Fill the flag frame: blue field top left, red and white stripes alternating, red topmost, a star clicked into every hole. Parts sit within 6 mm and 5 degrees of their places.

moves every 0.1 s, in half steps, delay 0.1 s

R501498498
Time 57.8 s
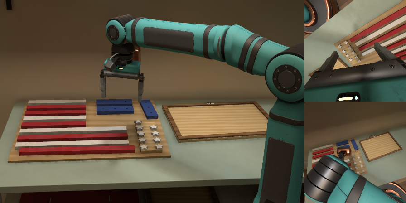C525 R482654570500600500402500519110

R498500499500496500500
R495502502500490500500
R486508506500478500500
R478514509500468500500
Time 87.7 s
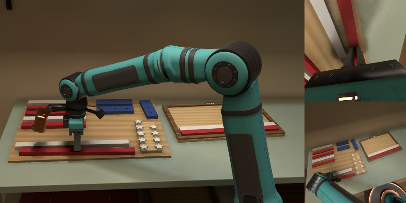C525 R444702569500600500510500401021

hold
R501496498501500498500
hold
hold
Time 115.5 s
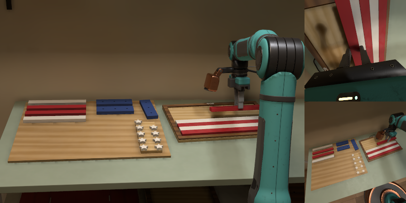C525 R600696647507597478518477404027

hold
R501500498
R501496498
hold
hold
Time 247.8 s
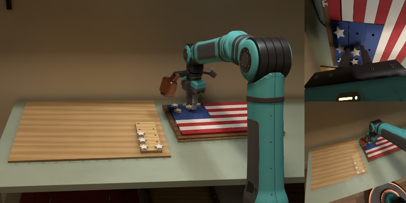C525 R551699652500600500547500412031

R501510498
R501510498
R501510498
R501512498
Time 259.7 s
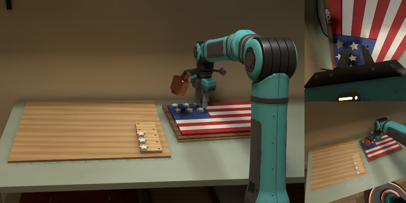C525 R561696652501600501551500414038

R409462418499506502500
R402476414500506500500
R401490412500506500500
R401496412
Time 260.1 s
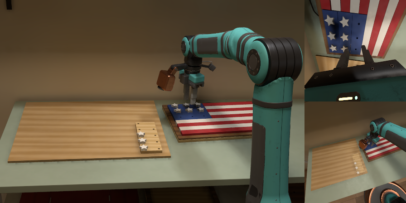C525 R545687638501600500548500412038

R401498412499504502500
R401498412499506502500
R400500413499506502500
R401504412499506502500
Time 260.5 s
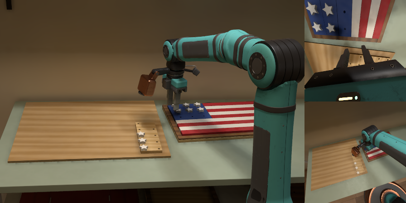C525 R527687623501600500545500411038

R400512413499506502500
R406524416
R418540427
R433550441
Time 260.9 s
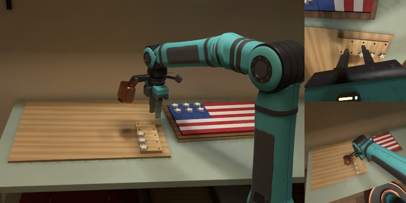C525 R509689608501600500542500409038

R459552461
R479542480
R495526493
hold
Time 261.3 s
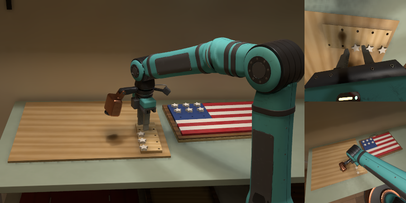C525 R500698600501600500542500409038

hold
hold
R502508496502502501500
R502520496
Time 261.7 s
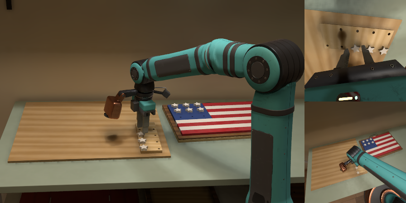C525 R500699600500600500542500409038

R502526496
R502524496
R501514498
R501506498
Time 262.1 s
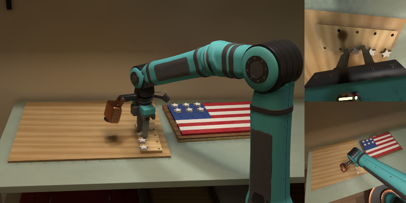C525 R500704600500600500541500409038

hold
R501498498500500500491
hold
hold
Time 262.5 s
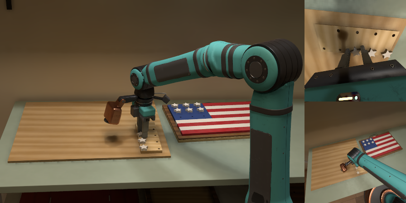C525 R500704600500600500541500409032

hold
R502498496500500500496
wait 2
R501480498
R503462499
R507446504
R516440513
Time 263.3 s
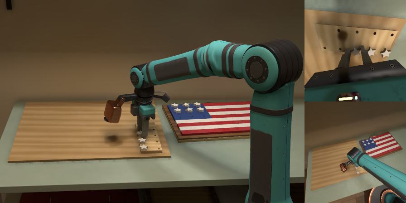C525 R500702600500600500541500409031

R537436532
R560434555
R582446573500498500500
R593462586500494500500
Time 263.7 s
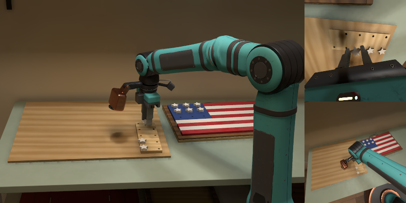C525 R505691605500600500541500409031

R600480591501494498500
R601492592501494498500
R600506589501494498500
R597518587501494498500
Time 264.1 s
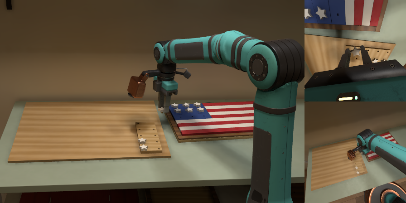C525 R522687621500600500544500410031

R586536578
R570548565
R544550541
R523544521
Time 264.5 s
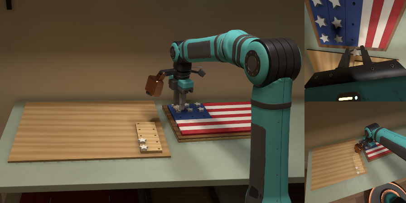C525 R537692635500600499547500412031

R509526505
hold
hold
R501498498502500501490
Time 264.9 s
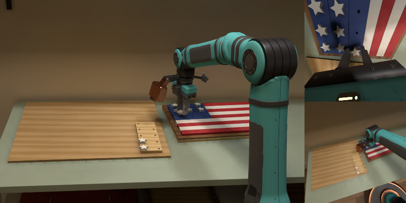C525 R540698638501600500547500412031

hold
hold
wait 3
R502500496
R501504498
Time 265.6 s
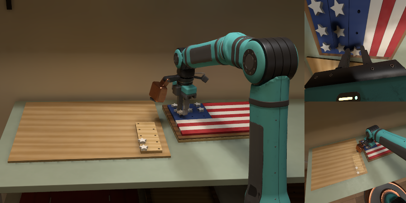C525 R540698638500600501547500412031

R501508498
R501510498
R501510498
R501510498500498500500
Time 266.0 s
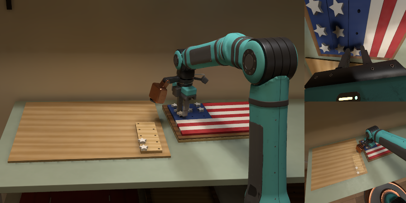C525 R540700638500600501547500412031

R501512498
R501498498500500500500
hold
hold
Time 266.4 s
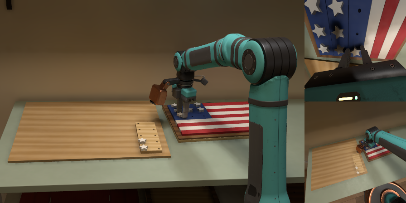C525 R540702638500600500547500412031

hold
hold
hold
hold
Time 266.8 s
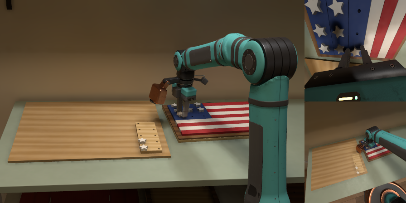C525 R540701638500600501547501412031

hold
R502492496
R502488496
R501488498
R501492498
hold
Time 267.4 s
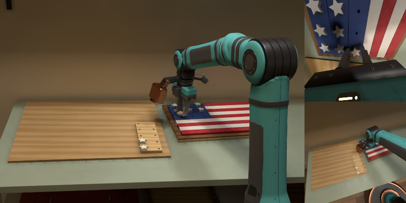C525 R540699637500600501547501412031

hold
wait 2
R501498498502500496500
R500500500503498495500
R500504500
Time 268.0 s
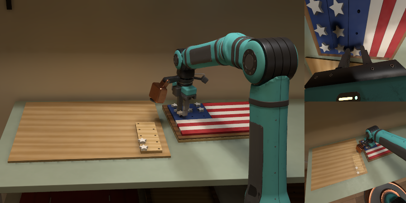C525 R540699638501600501547500412031

R503506499
R503508499
R503508499
R501508498
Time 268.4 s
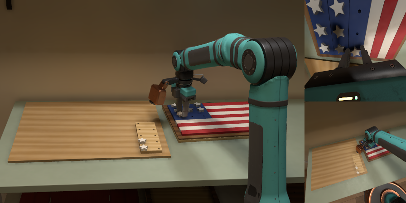C525 R540701638503600502548500412031

R501508498
R502508496
R501510498
R501512498
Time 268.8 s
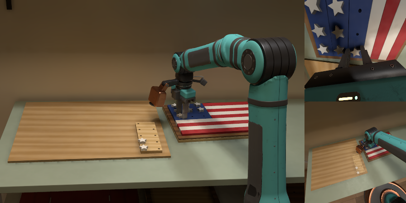C525 R540702638503600502548500412031

R501498498
hold
hold
hold
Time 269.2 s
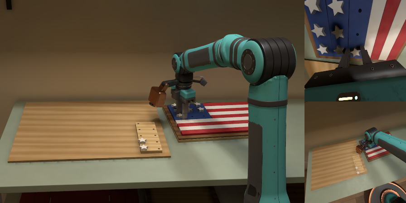C525 R540703638503600502548500412031

hold
hold
R501496498500500500510
R502496496500500500507
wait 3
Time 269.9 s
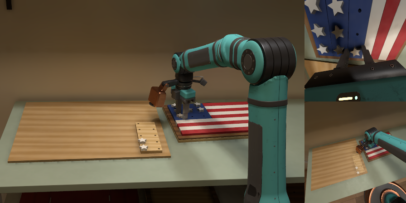C525 R540703638503600502548500412038

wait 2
R499480497
R494462490
R481438472
R465426451
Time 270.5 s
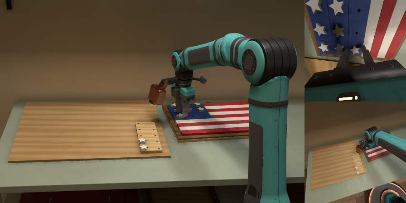C525 R539699637503600502548500412038

R446430425500502500500
R432444409499504502500
R424464398499506502500
R419480394498506504500
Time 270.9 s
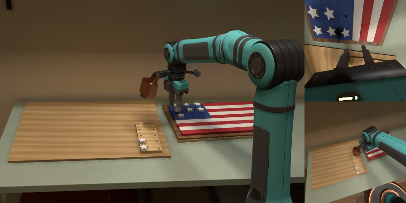C525 R530688624503600502546500411038

R417492390498506504500
R418500388498506504500
R419510391498504504500
R421522395498504504500
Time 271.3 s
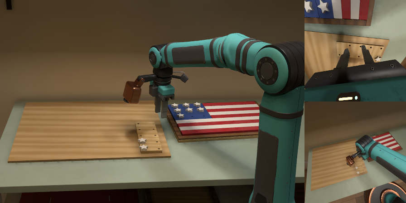C525 R515687605502600501543500410038

R431540406
R442550424
R465554451
R482546473
